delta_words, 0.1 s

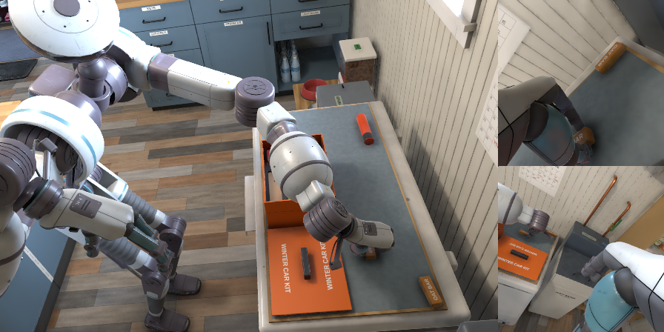R -299 601 427, 0 100 -1, 98 0 -19, 119, tips 21 -14 152, 30 130 154, 6 130 155. L 204 985 647, 3 96 28, -100 5 -5, 10, tips 21 -37 153, 23 -80 154, 9 -54 90. Base. Camera 1018, -9 69 72, 99 13 0

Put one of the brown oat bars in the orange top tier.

R right 0t500500500i500500500 L up 11 close 10t501492498i501508498m500500496 B500500500
